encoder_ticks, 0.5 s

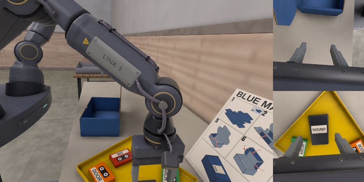R joints -3 60 -30 63 7 57 71, 606 -312 71, 0 0 -100, -100 -7 0, 78. L joints 31 21 18 100 -17 59 -95, 433 315 192, 0 -21 -98, -100 0 0, 58. Torso joints 549. Base. Camera 524 -588 397, 9 94 -32, 100 -8 6
2009,2727,1712,2764,2123,2694,2855,78,2402,2291,2256,3182,1857,2721,965,58,549,0,0,2048

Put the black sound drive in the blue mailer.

2036,2781,1722,2761,2133,2639,2852,76,2402,2291,2256,3182,1857,2721,964,58,549,0,0,2048
